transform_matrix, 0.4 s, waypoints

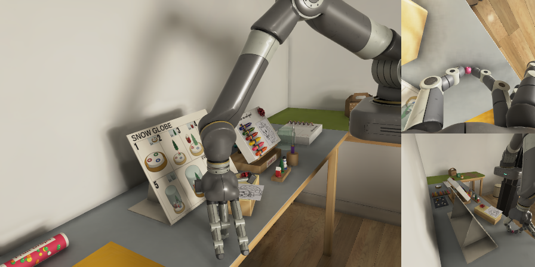R 417 459 24, 0 0 -100, -69 72 0, 13, tips 0 -20 176, 30 124 157, 0 17 179, -30 123 159. Camera 4 1113 518, 56 -79 -27, -82 -56 -6
matrix: -0.720 -0.694 0.001 0.417 -0.694 0.720 0.000 0.459 -0.001 -0.001 -1.000 0.024; gripper: 0.013; thumb: 0.000 -0.020 0.176; index: 0.030 0.124 0.157; middle: 0.000 0.017 0.179; ring: -0.030 0.123 0.159

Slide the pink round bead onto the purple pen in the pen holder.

matrix: -0.720 -0.693 0.000 0.417 -0.693 0.720 0.000 0.459 0.000 0.000 -1.000 0.031; gripper: 0.000; thumb: 0.000 -0.015 0.175; index: 0.030 0.112 0.167; middle: 0.000 0.009 0.176; ring: -0.030 0.115 0.165
